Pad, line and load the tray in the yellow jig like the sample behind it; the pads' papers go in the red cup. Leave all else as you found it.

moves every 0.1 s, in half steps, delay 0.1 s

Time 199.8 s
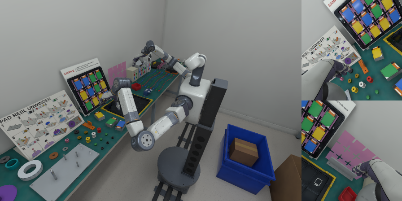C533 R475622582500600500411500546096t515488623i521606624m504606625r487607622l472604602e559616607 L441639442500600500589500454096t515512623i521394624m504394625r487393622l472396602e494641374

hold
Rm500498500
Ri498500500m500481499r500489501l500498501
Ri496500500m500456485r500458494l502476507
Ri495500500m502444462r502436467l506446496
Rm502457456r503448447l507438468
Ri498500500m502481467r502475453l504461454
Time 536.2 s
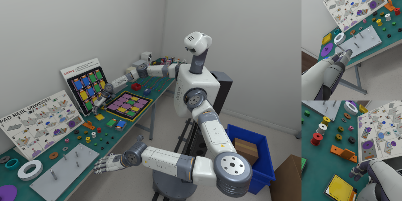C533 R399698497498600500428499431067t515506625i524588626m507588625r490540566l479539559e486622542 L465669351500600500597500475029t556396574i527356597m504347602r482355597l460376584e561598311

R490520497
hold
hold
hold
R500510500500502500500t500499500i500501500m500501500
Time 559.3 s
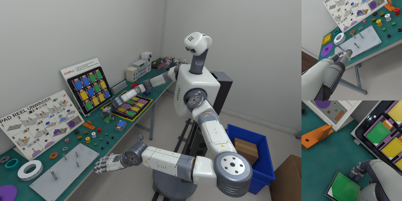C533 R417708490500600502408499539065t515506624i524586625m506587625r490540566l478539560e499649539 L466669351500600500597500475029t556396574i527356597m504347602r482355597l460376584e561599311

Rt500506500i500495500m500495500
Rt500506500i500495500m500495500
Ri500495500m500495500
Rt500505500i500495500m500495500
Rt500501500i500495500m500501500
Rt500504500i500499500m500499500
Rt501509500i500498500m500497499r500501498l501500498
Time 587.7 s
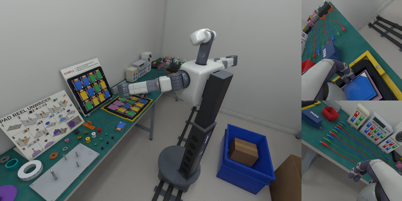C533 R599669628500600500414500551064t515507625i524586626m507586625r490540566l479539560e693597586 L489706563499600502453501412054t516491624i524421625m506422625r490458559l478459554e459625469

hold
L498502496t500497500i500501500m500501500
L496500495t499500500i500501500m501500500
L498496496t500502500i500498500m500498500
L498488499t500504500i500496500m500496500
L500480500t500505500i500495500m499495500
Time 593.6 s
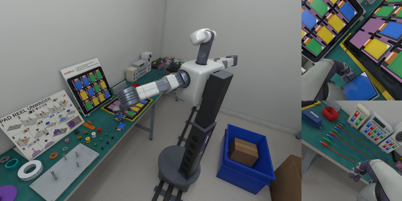C533 R599669628500600500414500551064t515507625i524586626m507586625r490540566l479539560e693597586 L442699492498600499570500429054t515489625i524419626m506419625r490459560l479460554e471603410

L474498601500562500500
L476498595502558501500
L478500593502558501500
L477500590500556500500
L476500595499560502500
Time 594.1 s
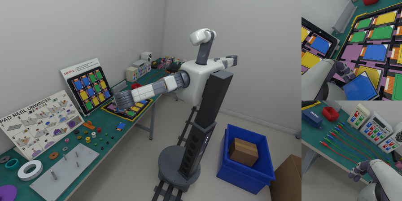C533 R599669628500600500414500551064t515507625i524586626m507586625r490540566l479539560e693597586 L437699514498600500532500405054t515489625i524419626m506419625r490459559l478460554e465612421

L475500604499564502500
L476500609500566500500
L474498608500566500500
L478502593502558501500
L481508576502548501500e498528619
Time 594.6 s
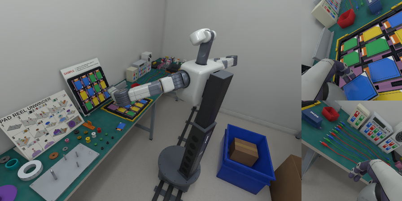C533 R599669628500600500414500551064t515507625i524586626m507586625r490540566l479539560e693597586 L431699538499600500482500402054t515489625i524419626m506419625r490459559l478460554e459624447

L486516555502536501500
L490524540499526502500
L493522522499514502500
L497512510
hold
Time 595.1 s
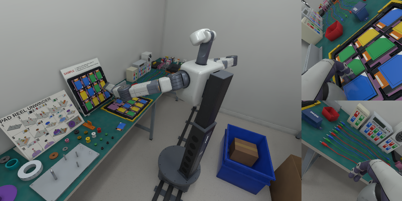C533 R599669628500600500414500551064t515507625i524586626m507586625r490540566l479539560e693597586 L428703552499600501454500411054t515489625i524419626m506419625r490459559l478460554e461630470

hold
hold
L498500499500502500500
hold
L498506499
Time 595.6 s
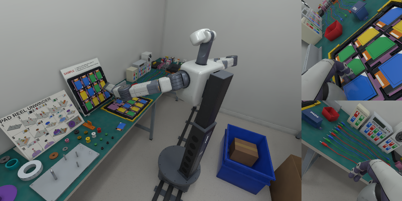C533 R599669628500600500414500551064t515507625i524586626m507586625r490540566l479539560e693597586 L428703551498600501454500411054t515489625i524419626m506419625r490459559l478460554e461630470

L498512496
L498518496
L498518499
L500514500
hold
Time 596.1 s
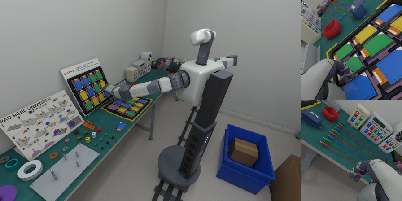C533 R599669628500600500414500551064t515507625i524586626m507586625r490540566l479539560e693597586 L427706551498600501454500411054t515489625i524419626m506419625r490459559l478460554e462632471

hold
Lm500502500r500499499
Lt500497500i500501500m500501500
Lt500501500i500499500m500499500r500501500
Lt500503500i500497500m500498500r500501501
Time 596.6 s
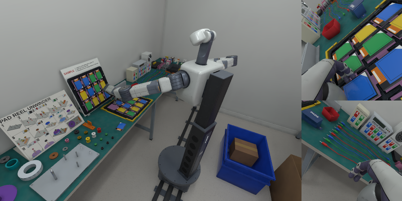C533 R599669628500600500414500551064t515507625i524586626m507586625r490540566l479539560e693597586 L427707551498600501454500411055t515490625i524419626m506419625r490459559l478460553e462632471

Lt500505500i500495500m500495500
Lt500505500i500494500m500493500r500500502l500500502
Lt500503500m500495500
Lr500500502
Lr500500502l500500502
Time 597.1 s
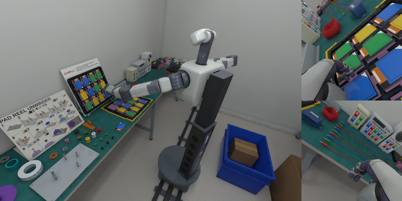C533 R599669628500600500414500551064t515507625i524586626m507586625r490540566l479539560e693597586 L427707551498600501454500411067t515495625i524413626m506413625r490460561l478460555e462632471

L500496500r500500502
L500492500r500500502
L500484500r500500502l500500502
L500478500r500500502
L500472500r500500502
L500468500t500499500l501501502
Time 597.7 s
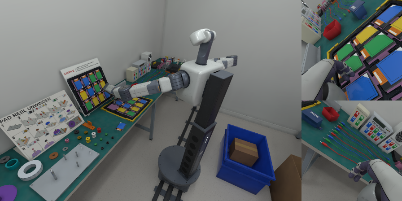C533 R599669628500600500414500551064t515507625i524586626m507586625r490540566l479539560e693597586 L427703551498600501454500411067t515495625i524412626m506412625r490460565l478460558e461630469

L504474481500488500500
L511486456500472500500l501501501
L516498425500456500500
L521498408500446500500e500458363
L526498399500440500500e506446365
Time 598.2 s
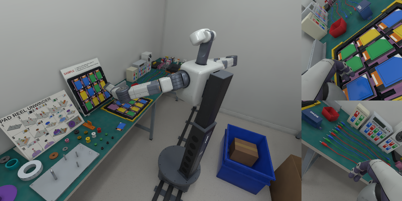C533 R599669628500600500414500551064t515507625i524586626m507586625r490540566l479539560e693597586 L429699544498600500468500405067t515494625i524412626m506412625r490460566l479461560e459627456

L530498397501438498500
L529500402503440500500
L526500405501440498500
L527500408501442498500
L527500408501442498500
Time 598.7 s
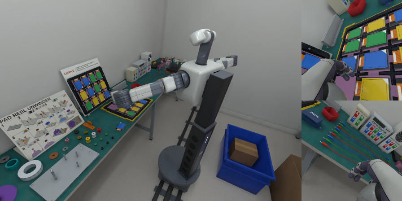C533 R599669628500600500414500551064t515507625i524586626m507586625r490540566l479539560e693598586 L435699520497600500516500401066t515494625i524412626m506412625r490460566l479461560e463614427

L526498409501442498500
L522498407500440500500
L524498405500440500500
L523500402500438500500
L523500402501438498500
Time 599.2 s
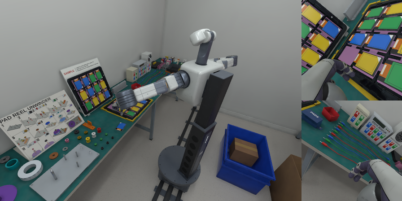C533 R599669628500600500414500551064t515507625i524586626m507586625r490540566l479539560e693598586 L441699495498600499564501423066t515494625i524412626m506412625r490460566l479461560e472602409

L523500402500438500500
L523498410500444500500
L520502423500450500500e515468484
L515508436500460500500e508478493
L510516453500470500500
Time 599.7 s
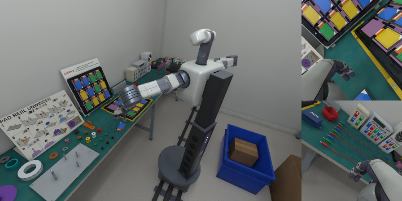C533 R599669628500600500414500551064t515507625i524586626m507586625r490540566l479539560e693598586 L446699475498600499590501457066t515494625i524412626m506412625r490460566l479461560e476595404

L506520465500478500500
hold
hold
hold
L500510500t500501500i499499500m500499500
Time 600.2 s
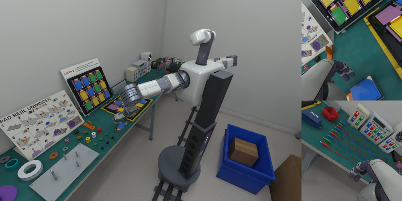C533 R599669628500600500414500551064t515507625i524586626m507586625r490540566l479539560e693598586 L448702468498600499596501471066t515494625i524412626m506412625r490460566l479461560e476594404

L500520500
L501526498
L500526500
L500524500
L502522501
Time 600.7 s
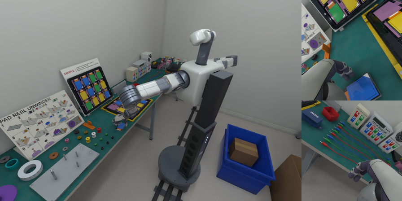C533 R599669628500600500414500551064t515507625i524586626m507586625r490540566l479539560e693598586 L448706468498600498596501471068t515495625i523412626m506412625r490460566l479461560e475597405

L500516500
hold
hold
hold
Lt500495500i500503500m500505500
L501502498500500500500
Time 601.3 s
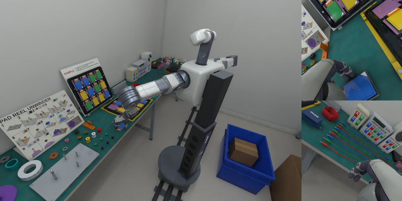C533 R599669628500600500414500551064t515507625i524586626m507586625r490540566l479539560e693598586 L448708468499600498596501471068t515495625i523412626m506412625r490460566l479461560e474599406

Li500503500m500505500
Li500504500m500505500
Lt499495500m500505500
Li500504500m500505500
Li500504500m500505500
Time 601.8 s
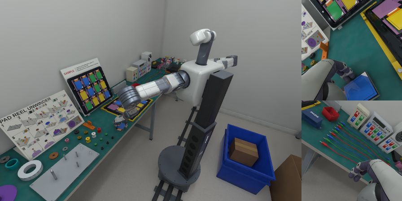C533 R599669628500600500414500551064t515507625i524586626m507586625r490540566l479539560e693598586 L448708468499600498596501471060t515493624i523416626m506419625r490460566l479461560e474598406

Lt500495500m500505500
Lt500499500i500504500m500501500
Li500505500
Li500505500
Li500505500
Lt500499500i500505500
Li500506500
Lt500496500i500502499m500502499
Lt500491500i500504499m500504499r500500498l500500498
Lt500489500i500504499m500505499r500500497
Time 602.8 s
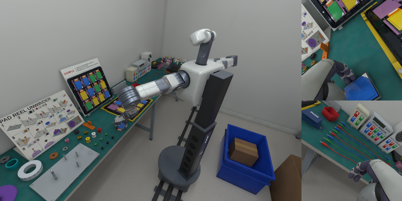C533 R599669628500600500414500551064t515507625i524586626m507586625r490540566l479539560e693598586 L448708468498600499596501471056t515493624i524423626m506422625r490460566l479461560e474598406

Li500505500l501500497
Lr500500497
Lr500500497l501499497
hold
Lr500500497l500500498
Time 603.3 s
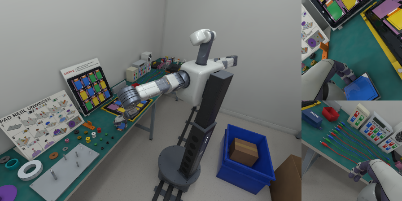C533 R599669628500600500414500551064t515507625i524586626m507586625r490540566l479539560e693598586 L448708468498600499596501471054t515492624i524423626m506423625r491460561l479460555e474598406

Ll500500498
Lr499499497l500500498
L500500500
L499492502t501490499l500499498
L496474509500506500500
L490456520500516500500t501490500i499505499r500499499
L482450544500532500500
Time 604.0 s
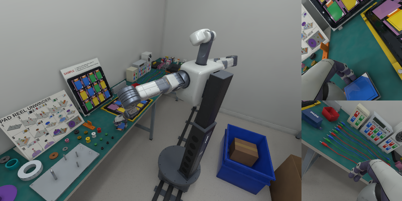C533 R599669628500600500414500551064t515507625i524586626m507586625r490540566l479539560e693598586 L448707468499600498596501471054t515492624i524423626m506423625r490459557l479459552e475597406

L472456564500548500500r500499499l500499499
L466474579500560500500
L462490584500564500500
L466500582500562500500
L467500578500558500500
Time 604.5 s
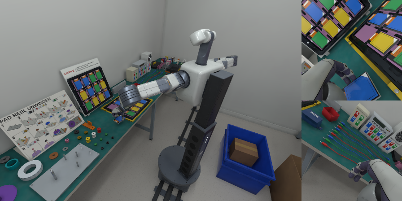C533 R599669628500600500414500551064t515507625i524586626m507586625r490540566l479539560e693598586 L442699483498600499578500437054t515492625i523423625m506423625r490458556l478458551e474597406

L470498567502552501500
L469498564502550501500
L472498561502548501500
L472500564500548500500
L473500562499548502500
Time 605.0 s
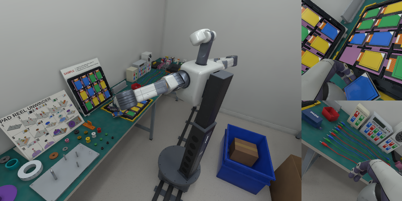C533 R599669628500600500414500551064t515507625i524586626m507586625r490540566l479539560e693598586 L434699500498600500544501410054t515492625i523423625m506423625r490458556l478458551e470607413

L472500567499550502500
L470500573502556501500
L467500580500562500500e474562588
L462500587502566501500e474564608
L464500585502564501500e476554622
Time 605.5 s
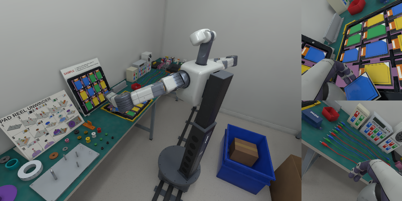C533 R599669628500600500414500551064t515507625i524586626m507586625r490540566l479539560e693598586 L427699516498600501502501400054t515492625i523423625m506423625r490458556l478458551e464620427

L469504574502556501500
L474506561499546502500
L480516543499534502500
L486524532499526502500
L491520518
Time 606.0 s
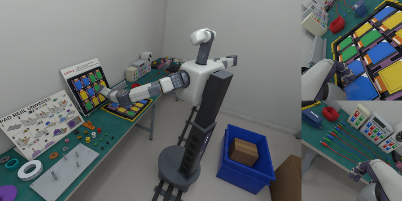C533 R599669628500600500414500551064t515507625i524586626m507586625r490540566l479539560e693597586 L420700533499600502460501408054t515492625i523423625m506423625r490458556l478458551e461630454

L496510509499506502500
hold
hold
L500500500500500500500
L500500500
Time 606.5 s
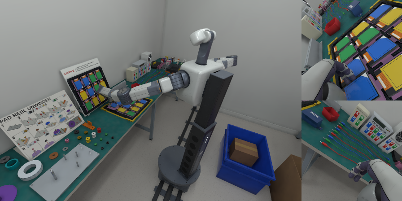C533 R599669628500600500414500551064t515507625i524586626m507586625r490540566l479539560e693597586 L419703536498600502454501411054t515492625i523423625m506423625r490458556l478458551e461632461

L500504500500502500500
L500510500
L500518500500504500500
L502520501
L500516500
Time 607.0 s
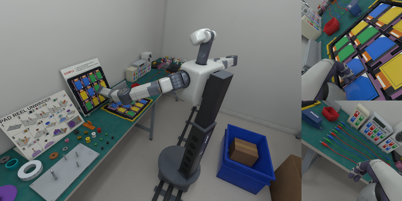C533 R599669628500600500414500551064t515507625i524586626m507586625r490540566l479539560e693597586 L419704536498600502453501412054t515492625i523423625m506423625r490458556l478458551e461632462

L500510500
hold
hold
L500500497t500492500i500504500r500499500
L498498496t500497500i500501500m500501500
